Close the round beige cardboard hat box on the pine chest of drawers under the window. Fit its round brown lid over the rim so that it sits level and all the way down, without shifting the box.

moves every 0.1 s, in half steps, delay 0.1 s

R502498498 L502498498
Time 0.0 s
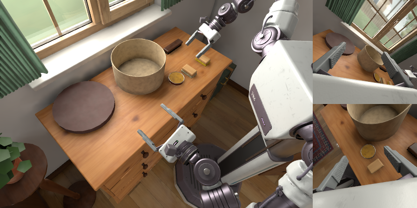C557 R556663444439573470462506592104e636558459 L502634324433507574565457563104e579675242

R487494492496502503500 L496504497498500500500
R464490483491504509500 L489512494496500497500
R435484473484506516500 L479522493493500495500
R414478466477508519500 L467530493491500493500
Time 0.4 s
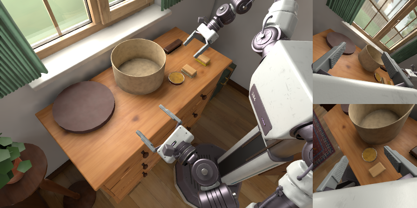C557 R549661441434567467464510593104e635562462 L500637323433511574564458564104e577674242

R402474461473508523500 L461534493489498492500
R394472460471510522500 L459538490487498490500
R392472459469510520500 L457540488487498490500
R392470459471510518500 L457540488487500490500
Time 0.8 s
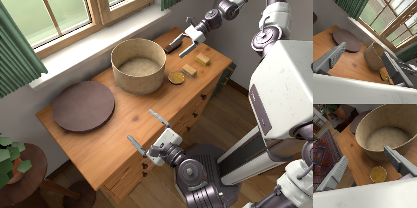C557 R527656433423549459467525591104e628577470 L491645322434521572561459568104e572671242

R394472462474508517500 L457540490487500490500
R394474462476508515500 L457538488485498492500
R394478462478506511500 L459538490487498492500
R394482462481506508500 L461538491487500490500
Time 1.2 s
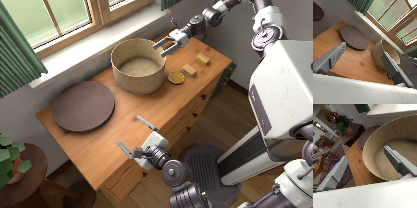C557 R501651424416532455469540586104e614593475 L480655320436534569558463573104e566668243

R396484460483506506500 L461536489487500490500
R397486456487504504500 L461534489487498492500
R399492454492504501500 L463534489489498492500
R399494452494504499500 L465534491489498492500
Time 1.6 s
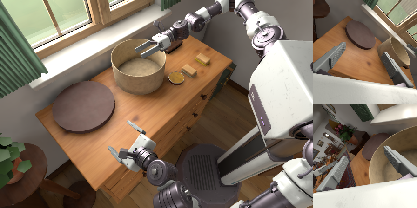C557 R479649415414526455471547583104e597610474 L471663318438544565555466576104e560664244

R402498450496504497500 L465532489489500492500e469484518
R402502446499504496500e396552462 L465534489487500492500
R405510445503504494500 L465532489489498492500
R407514441505504493500 L465532489489498492500
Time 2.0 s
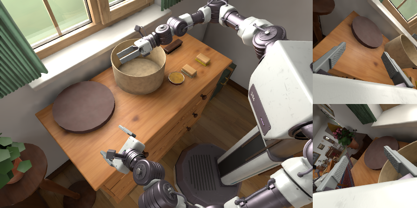C557 R458650404414528457474549583104e577621467 L463670317440553561553469579104e554660247

R413524440510504489500 L465532491489498492500
R416530438512504489500 L465532491489498492500
R419540439516504488500 L465532489487500492500
R423552439520504487500 L463532487487500492500
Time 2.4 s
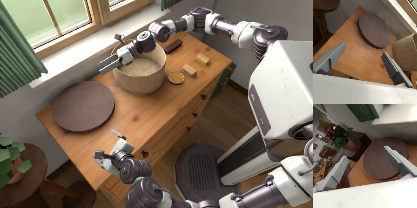C557 R441656393415536461479545587104e557627453 L456677315443560556551472581104e548655250

R429560442524506487500 L463532489489498492500
R437572445528506488500 L465534491489498490500
R444582452530506488500 L465532489489498492500
R451592457534506488500 L463530491493500495500
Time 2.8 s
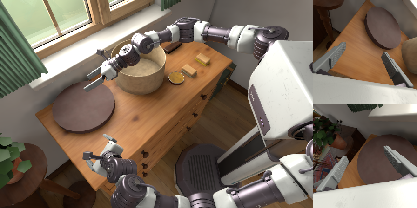C557 R425673380419552474487528595104e540629434 L446685313447568550549476584104e541649255

R462596465536506489500 L463532491494500497500
R471594472537506493500 L463528493
R482582481533504494500 L471522494
R493562489527502498500 L480516495
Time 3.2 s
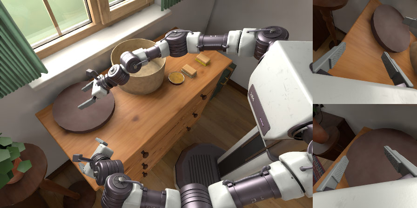C557 R418691374421560489491505599104e531632414 L438691312448570549549477584104e536643260

R499536496516502498500 L490508499
R504516501508502499500
hold
hold
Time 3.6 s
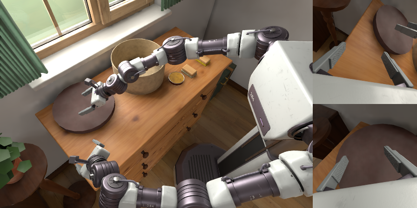C557 R418694374421561493491500600104e530633409 L437692312447570549549477584104e535642262

hold
hold
hold
R506498499 L508496499
hold
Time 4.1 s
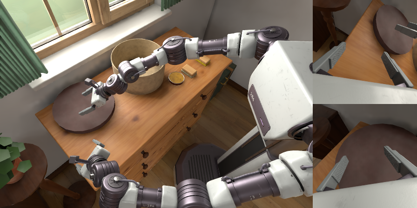C557 R418694374421561493491500600104e530633409 L437692312447570549549477584104e535642261

R506496501
L504496501
hold
R504500501
R503510504
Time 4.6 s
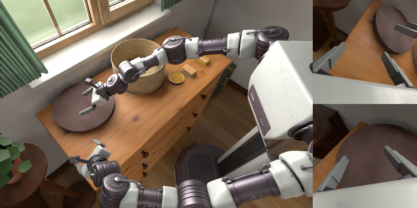C557 R418694374421561493491500600104e530633409 L438692312447570549549477584104e535642261

R503524508
R501532508
R502534502
R504532499
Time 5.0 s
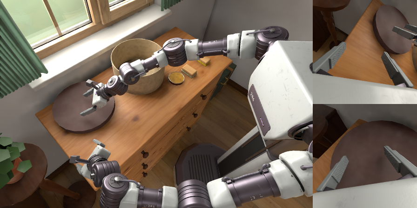C557 R418701375421561493491500600104e530636406 L438692312447570549549477584104e535642261

R508532499
R516522484
R527522467
R535524448
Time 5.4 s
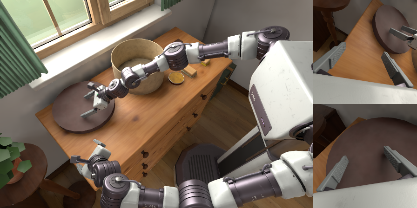C557 R419702373419559493492500600104e531638405 L438691312447569549549477584104e535642261

R541524437
R546524429
R548524430
R543522437
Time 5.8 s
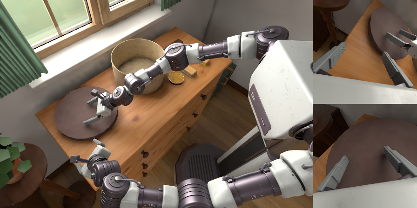C557 R426702361419558494493500600103e532641405 L438692312447570549549477584104e535642262

R535520448 L502500500
R522506469
R514486484
R508464501497502494500
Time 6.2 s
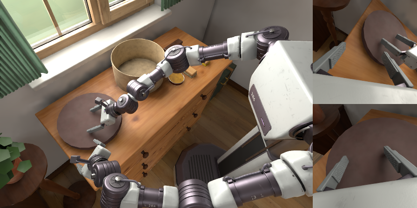C557 R430702354420560494492500600104e532641404 L438692311447570549548477584104e535642261

R505448511492510497500
R506456531490518497500
R505472553487522494500 L506496499
R503486571485526494500
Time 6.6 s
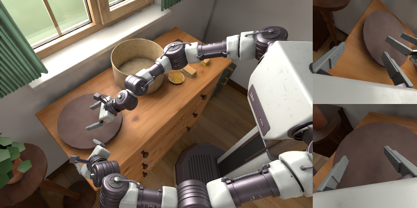C557 R431694358421562498501505600104e532639409 L438692312447570549549477584104e536642261

R503496581483528494500 L504498503
R503500583483528494500 L506500517
R505498585483528494500 L508504531
R505498581483528494500 L509506552
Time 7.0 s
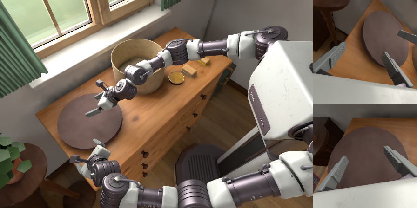C557 R431694375425565505521517596104e535639416 L438692313448570549548477584104e536643263

R504498575484526496500 L509508566
R504498559488520496500 L510508562
R504498543492516497500 L508508547
R504498519 L507502525
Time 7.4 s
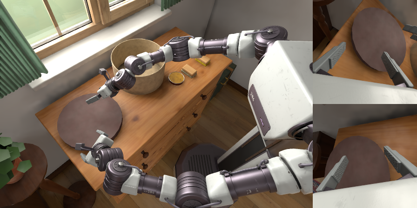C557 R431694390428569511539527588104e537640420 L439695327448570549549477584104e535645269

R503498504498502500500
R502496498500500500500
L504498497
hold
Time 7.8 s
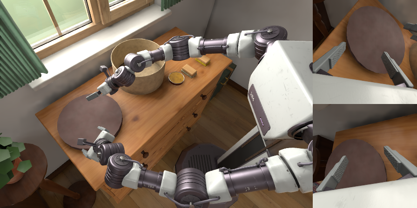C557 R431694391429569511540527588104e537640420 L439695328447570549549477584104e535645270

R504498499
R504508497 L504508499
R503530496 L502530498
R501546494 L504546501
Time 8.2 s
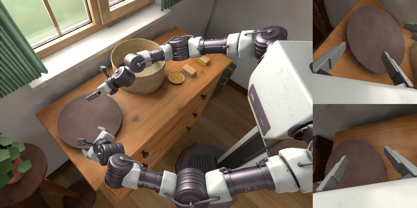C557 R431696391429569511540527588104e537641419 L439698328448570549549477584104e535646271

R501546492 L503546504
R504534488 L505534507
R504516486 L505516511
R503502480 L506502517
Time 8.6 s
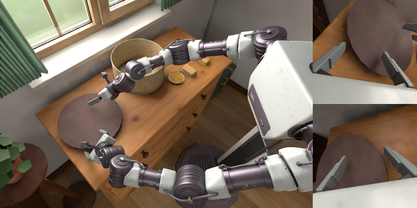C557 R431704389429569511540527588104e537643416 L439706329448570549549477584104e536647274

R503498480 L508498519
R502498484 L506498513
R502496484 L506496513e500500518
R502486486 L507488511
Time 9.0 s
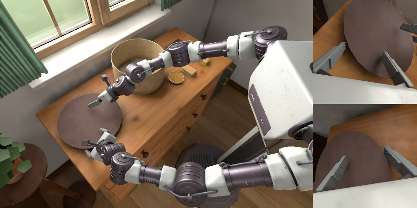C557 R431704387429569513541526588104e536644414 L439705331447570548548478585104e536647275

R502472486 L507474511
R502456486 L507458511
R504446486 L509446509
R504450488 L509452509
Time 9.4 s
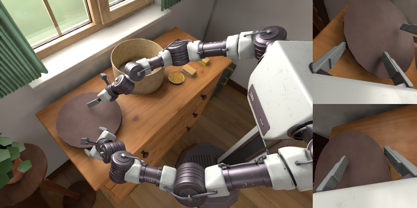C557 R431699387429569513541525588104e536641416 L439700331447570547547478586104e536647274

R502470488 L507472509
hold
hold
hold
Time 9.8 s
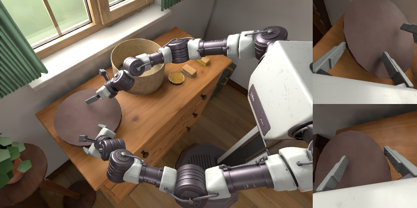C557 R430695387429569513541526588104e535640416 L439696331447570547547478586104e535646273

hold
hold
Le492482503
Le486472496
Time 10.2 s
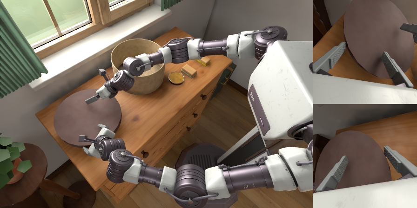C557 R431695387429569513541526588104e535640416 L439696331447570547547478586104e535646273

L507492509e485466492
L507494509e485466494
Le486466496
Le486464496
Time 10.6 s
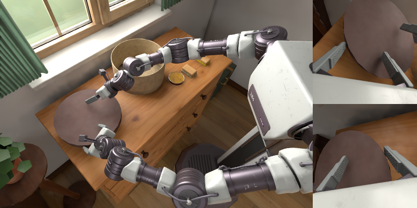C557 R431695387429569513541525588104e535640416 L439696331447570547547478586104e533640269

Le486464498
Le488466500
Le490468503
R504492488 L507490509e487466504
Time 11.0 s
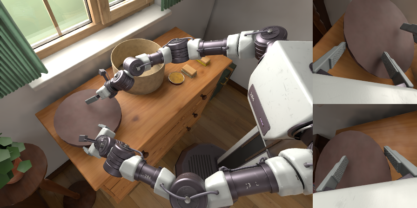C557 R431695387429569513541526588104e535640416 L439696331447570547547478586104e531634266

R505472493 L511470512e490468499
R508446497 L514446518e490468497
R514418502 L517418522
R517400508 L522400529
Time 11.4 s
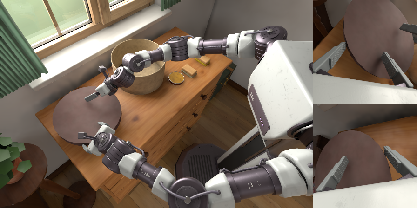C557 R432686388429569513541525588104e535638419 L440687333446570547547478586104e529627263

R524392519 L529394540
R530396530 L535396551
R541410544 L546410565
R549422557 L554424578
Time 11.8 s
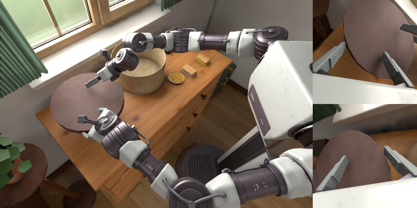C557 R437666396429569513541526588104e536631426 L446667341446570547547479586104e527618262

R557442568 L562444591
R562460577e538470574 L568460598
R566480580e554458592 L571478600
R568490582e566454594 L573488601
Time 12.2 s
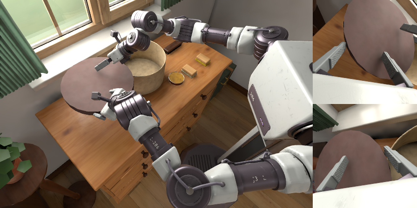C557 R451657416429569513541526588104e544625442 L459659361446570547547479586104e525615271

R570496580e577458591 L575496601
R570498580e580470577 L573498601
R570498580 L573498601
R568500580 L575498599
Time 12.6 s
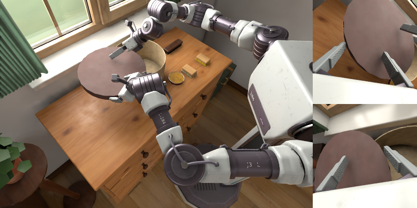C557 R465658435429569513541526588104e562618459 L473659380446570547547479586104e525615285

R568498580 L575498599
R568498580 L575498599e513494586
R566498578 L573500599e517494587
R565500575 L572500596e521496586
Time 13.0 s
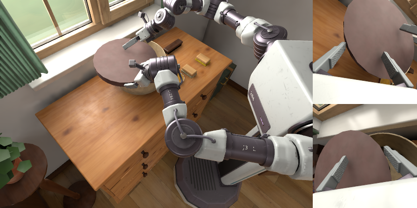C557 R477659452429569513541525588104e582613470 L485660397446570547547479586104e527614302

R556504564 L565506583
R548508551 L555508570
R537510537 L545512557
R529510526 L536512545
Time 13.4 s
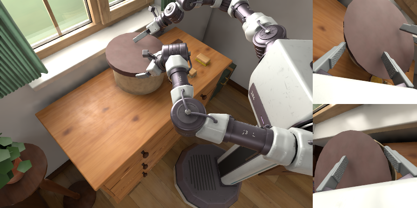C557 R488661467429569513541526588104e597606474 L496663412446570547547479586104e531615315

R517506510 L524506530
hold
hold
hold
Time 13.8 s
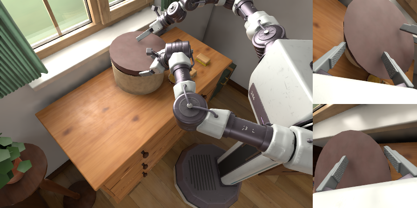C557 R489662469429569513541525588104e600604475 L497663414446570547547479586104e532615318

R496504483496498499500 L506504503504504499500
R494514481496498497500 L502514500504504497500
R494524481 L502524500
R498528484 L506528503
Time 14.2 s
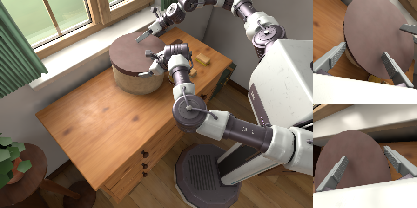C557 R488665468430570513541525588104e598606474 L496667413447571547546478586104e532617316

R500528486496498499500 L507526507502504498500
R502524488 L509522507
R502518488 L509518507
R502514486 L509512505
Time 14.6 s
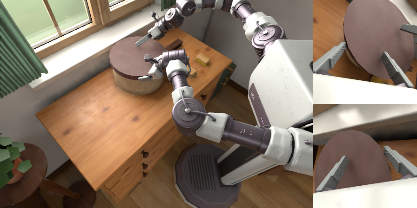C557 R488672468431571513541525588104e597608474 L496673413448571547546478586104e533620316

L507506505
R500500486
hold
hold
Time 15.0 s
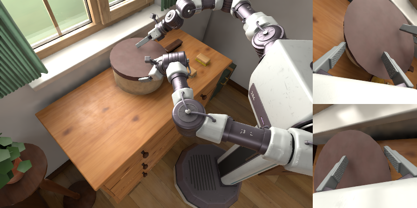C557 R488672468431571513541524588104e597608474 L496673413447571547546478586104e533621316

hold
R501496496 L508498503
R501492506 L506496501
R502490514 L504494497
R506488517 L503490490
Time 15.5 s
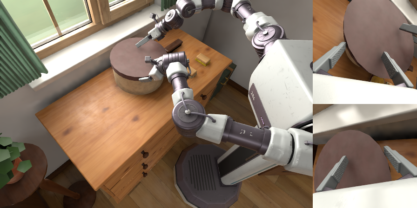C557 R488672469430571511540526588104e598607474 L496673413448571548547477585104e532621315

R508484517 L504484484
R510478515 L504476482
R514464514 L509462479
R522450513 L513450476
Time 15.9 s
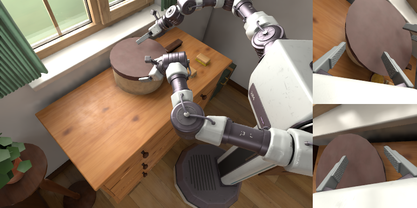C557 R489668474430571511540526588104e600605475 L497668410449571549548476585104e531619312

R536440517 L522442469
R544438518 L529440466e491462491
R540448516 L526448469e487450488
R531462512 L519462476e489450490
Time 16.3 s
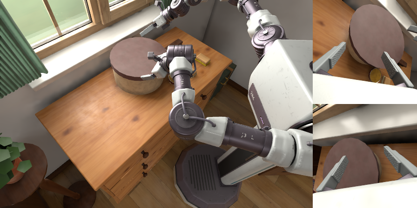C557 R496657477430571511540526588104e609597475 L501658404449570549548476584104e529612309

R517480506 L510480487e494468497
L505494495
hold
hold
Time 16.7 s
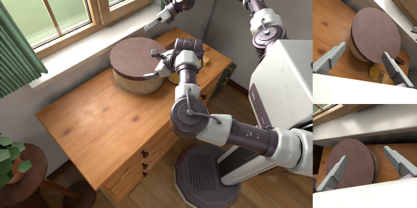C557 R499654479430571511540526588104e610595475 L503655402449571549548477585104e528608309

hold
hold
R503496496 L504496497
R503494494 L503496494
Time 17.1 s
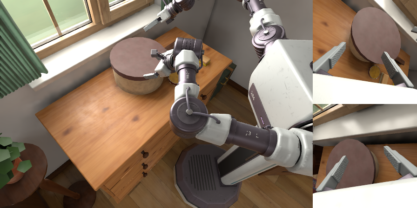C557 R499654479430571511540526588104e610595475 L503655402449571549548477585104e528607309

hold
hold
hold
hold
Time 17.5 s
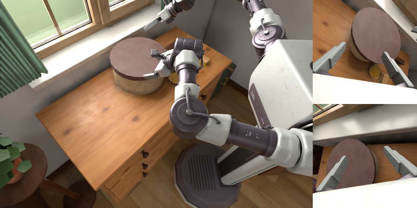C557 R499653478430571511540526588104e611595475 L503654402449571549548476585104e528607308

hold
hold
R502498498
hold
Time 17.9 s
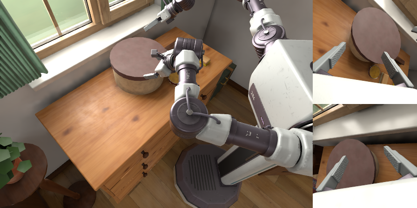C557 R499653478430571511540526588104e611595475 L503654402449571549548477585104e528607308

hold
hold
hold
hold
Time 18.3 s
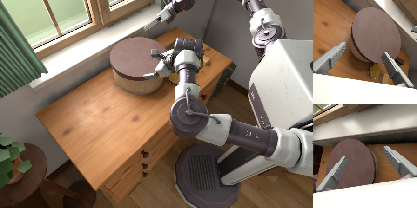C557 R499653478430571511540526588104e611595475 L503654402449571549548477585104e528607308

done
